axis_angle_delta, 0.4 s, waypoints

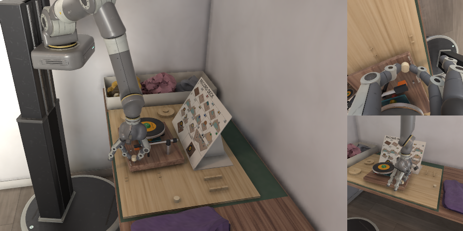R 403 -244 92, 0 3 -100, -100 9 1, 18, tips 0 -21 176, 30 95 176, 0 20 178, -30 103 173. Base. Camera 602 -1379 959, -3 87 -50, 100 5 3

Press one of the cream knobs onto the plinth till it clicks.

position: 0.1 -0.3 -1.0; rotation: 0.99 -0.16 0.00 2.0; gripper: 0.4; thumb: 0.0 1.0 -0.4; index: 0.0 0.0 0.0; middle: 0.0 -1.8 -0.6; ring: 0.0 0.5 -0.3
base: 0.0 0.0 0.0
